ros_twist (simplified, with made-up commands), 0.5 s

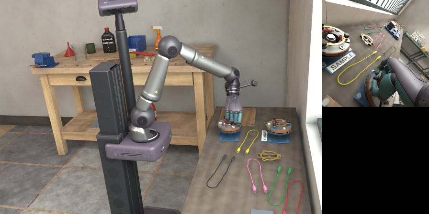R 483 110 58, 0 0 -100, 19 -98 0, 9, tips 18 30 106, 18 63 108, 6 44 68, -10 41 60, -22 41 54. Base. Camera 662 -1427 829, -31 87 -39, 95 29 -10

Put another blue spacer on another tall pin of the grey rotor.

twist: {linear: {x: -0.007, y: 0.016, z: 0.042}, angular: {x: 0.00, y: 0.00, z: 0.16}}
gripper: {position: 0.010}
thumb: {thumb_x: 0.000, thumb_y: -0.002, thumb_z: 0.000}
index: {index_x: 0.000, index_y: 0.002, index_z: 0.000}
middle: {middle_x: 0.000, middle_y: -0.001, middle_z: 0.007}
ring: {ring_x: 0.000, ring_y: 0.001, ring_z: 0.008}
little: {little_x: 0.001, little_y: -0.003, little_z: 0.008}
cmd_vel: {linear: {x: 0.000, y: 0.000}, angular: {z: 0.000}}
